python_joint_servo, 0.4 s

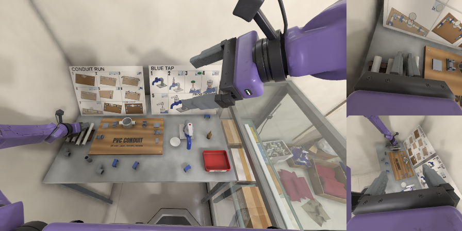R joints 143 61 83 128 111 59 -32, 371 -37 495, 37 73 -58, 91 -17 37, 94. L joints 115 56 5 79 83 -17 58, 583 533 19, 71 -7 -70, 4 -99 14, 14. Torso joints 827. Base. Camera 126 2 676, 64 2 -77, 2 -100 0
right.servo_j([2.499, 1.058, 1.446, 2.230, 1.937, 1.028, -0.564])
right.gripper.move(0.094)
left.servo_j([2.010, 0.974, 0.081, 1.376, 1.445, -0.295, 1.007])
left.gripper.move(0.014)
torso.move(0.827)
base.move(0.000, 0.000, 0.000)

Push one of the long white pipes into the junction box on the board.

right.servo_j([2.499, 1.060, 1.446, 2.230, 1.937, 1.028, -0.567])
left.servo_j([2.206, 0.876, -0.098, 1.486, 1.337, -0.374, 1.149])
left.gripper.move(0.007)
